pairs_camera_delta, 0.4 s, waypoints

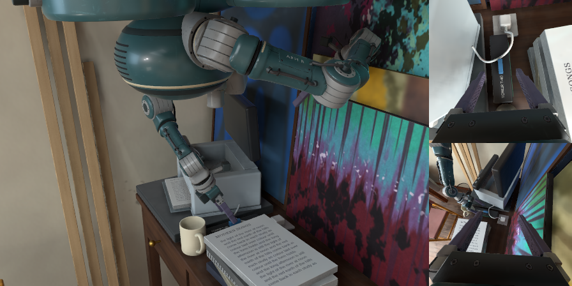R 263 -118 1187, -43 53 73, 81 -15 57, 80. L 41 224 1349, 47 71 53, 46 32 -83, 69. Camera 796, -3 -93 -37

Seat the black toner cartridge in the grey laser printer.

R: position x=+0 y=+0 z=+0 | L: position x=+6 y=+1 z=+5 rotation rx=-0.1 ry=+0.0 rz=+0.1
